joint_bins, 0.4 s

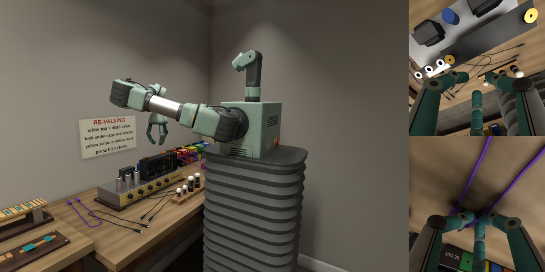R joints 91 74 -120 79 -99 55 75, 473 -579 13, 25 0 -97, -6 100 -1, 6, tips 0 -14 145, 7 8 143, -4 8 143. L joints 110 32 -95 107 -108 110 -49, 454 122 265, 0 0 -100, 4 -100 0, 31, tips 0 24 147, 20 -12 146, -20 -12 146. Torso joints 422. Base. Camera -317 886 482, 54 -82 -17, -84 -55 1

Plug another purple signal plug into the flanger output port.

135 131 128 132 123 135 128 69 128 128 128 128 129 129 128 128 128 128 129 128 129 128 128 129 57 128 128 128 128 128 128 128 128 128 128 128 128 128
